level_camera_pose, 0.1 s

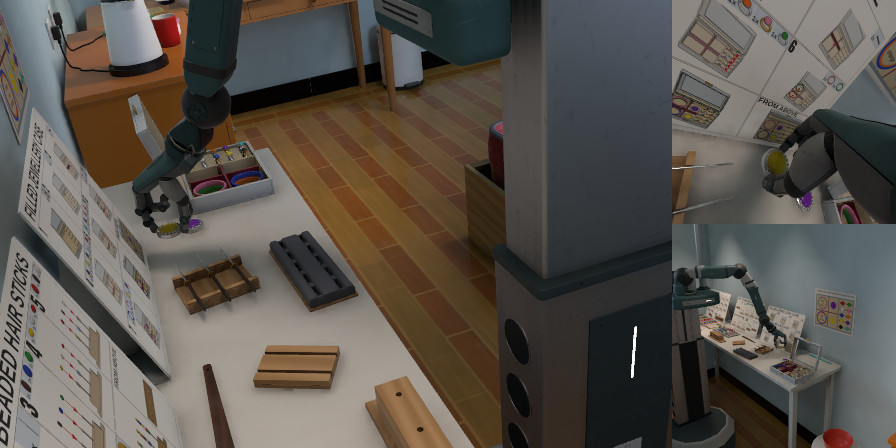R -364 548 1087, -1 100 0, -97 -1 24, 26, tips 15 17 124, 15 71 126, 6 44 71. Base. Camera 615, -7 47 88, 99 14 0
R409637522499600500403499524026t500500500i500500500m500500500 B500500500

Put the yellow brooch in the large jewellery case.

R415637523499600500403499525011t500504500i500496499
